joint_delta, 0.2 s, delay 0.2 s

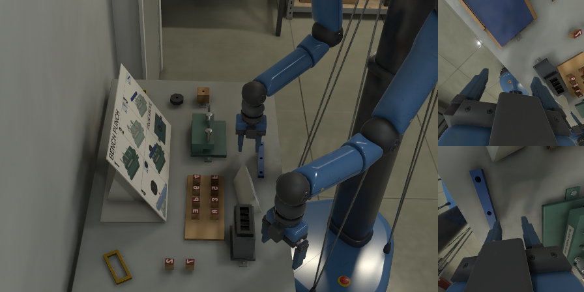R joints 1 -23 102 0 -79 -48, 280 -220 33, 0 0 -100, 73 -68 0, 44. L joints 0 27 75 0 -102 0, 594 215 198, 0 0 -100, 0 -100 0, 94. Torso joints 816. Base. Camera 1353 772 1430, -50 -52 -69, -75 66 4

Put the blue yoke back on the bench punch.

R481496509501495521500 B500500500
